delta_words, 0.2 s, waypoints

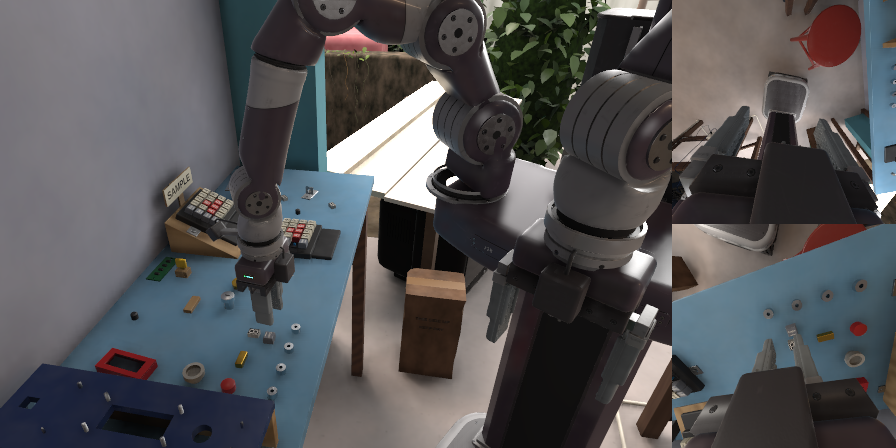R -117 526 576, 0 100 1, -30 1 -95, 28. L 199 336 304, 0 100 0, -72 0 69, 94. Base. Camera 585, -1 53 85, 100 1 0

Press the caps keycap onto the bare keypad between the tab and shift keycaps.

R left 1 down 15 near 14 ccw 8 L right 0
